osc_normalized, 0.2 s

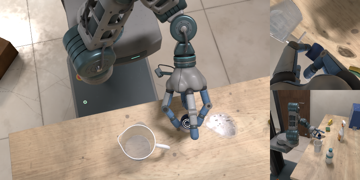R 443 187 87, 83 -9 -55, 14 99 4, 38, tips 0 -31 157, -24 0 99, 0 26 159, -93 0 158. Camera 607 -1 940, -32 7 -94, 22 98 -1

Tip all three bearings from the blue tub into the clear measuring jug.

[0.168, 0.015, 0.176, 0.150, -0.039, 0.186, 0.70, 0.000, 0.000, 0.000, 0.000, 0.000, 0.000, 0.000, 0.000, 0.000, 0.000, 0.000, 0.000]
